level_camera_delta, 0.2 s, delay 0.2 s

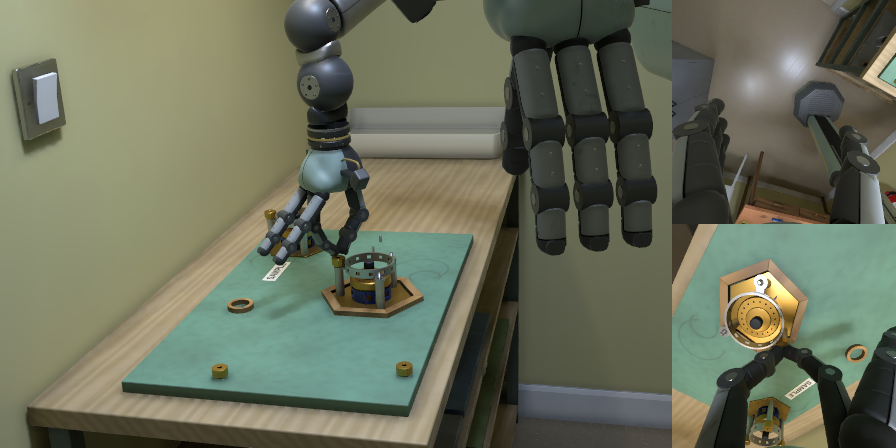R -26 442 1223, 1 100 1, -85 1 -52, 0, tips 0 -9 145, 23 104 127, 0 5 147, -23 104 128. L 119 158 524, 0 100 0, -9 0 100, 126, tips 0 76 145, 23 -74 147, 0 -74 147, -23 -74 147. Base. Camera 540, -2 32 95, 100 6 0

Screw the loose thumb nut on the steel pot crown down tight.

R501500500499393500500t500503499i500502498m500494498r500501499 L499501500 B500500500
